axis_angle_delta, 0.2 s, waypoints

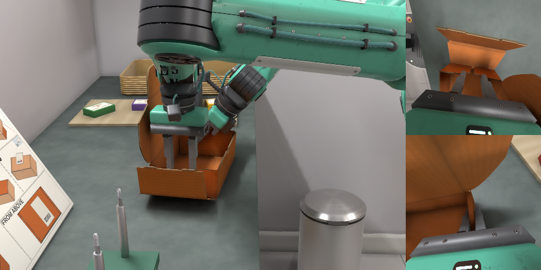R 610 -98 37, 65 7 -75, 9 -100 -1, 9. L 559 117 76, 0 1 -100, 100 9 0, 37. Base. Camera 194 1019 518, 31 -88 -36, -95 -32 -3

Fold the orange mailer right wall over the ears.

right position: 0.1 -0.1 -1.2; rotation: 0.99 0.00 -0.10 0.2; gripper: 0.6
left position: -0.2 0.1 -0.9; rotation: 0.16 0.99 0.01 0.4; gripper: 3.8
